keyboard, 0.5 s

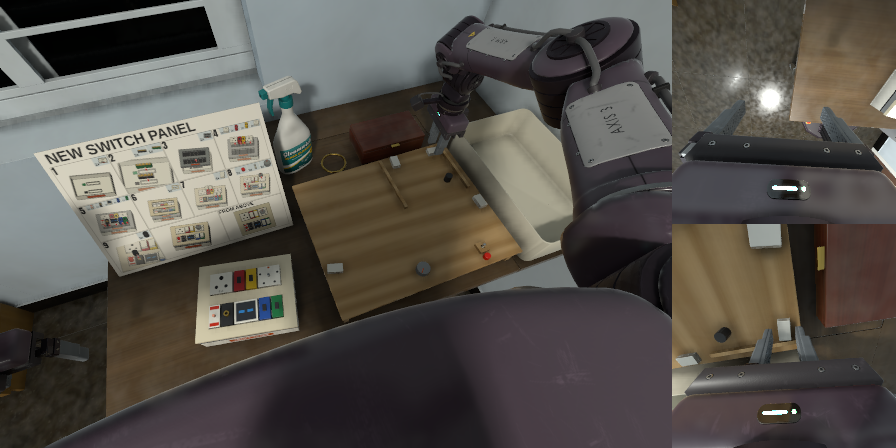R 266 613 592, 0 100 0, -25 0 97, 32. L -490 571 50, 0 100 0, 94 0 34, 110. Base. Head -20 60. Camera 698, 0 87 50, 100 0 0

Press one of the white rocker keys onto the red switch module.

R> f5 q1
